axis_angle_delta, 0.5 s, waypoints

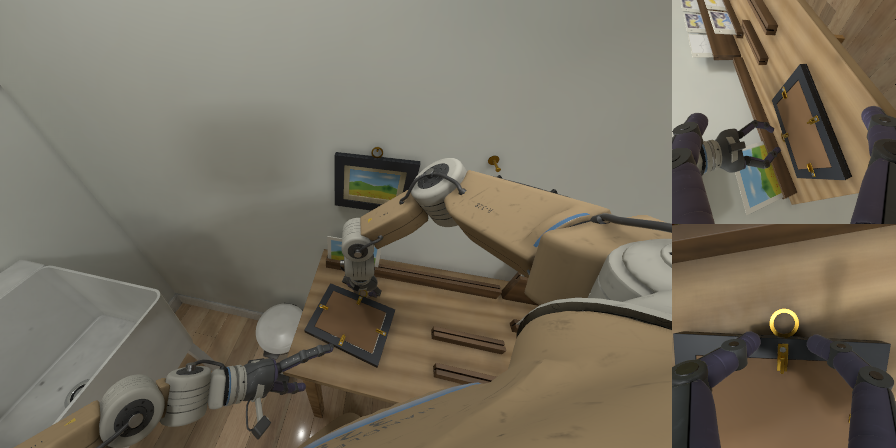R 400 -335 52, 17 -25 -95, -83 -56 0, 39, tips 0 -28 147, 0 28 147. L 256 -90 147, -18 -85 -49, 1 50 -87, 126, tips 0 75 146, 0 -74 147. Base. Head -31 43. Camera 87 -44 741, 62 -38 -69, -52 -85 0

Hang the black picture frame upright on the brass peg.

right position: 1.3 -1.6 0.1; rotation: -0.82 -0.57 0.00 11.5; gripper: 4.0; thumb: 0.0 0.0 -0.1; index: 0.0 0.0 0.0
left position: 0.0 0.0 0.0
head: 0.1 0.1
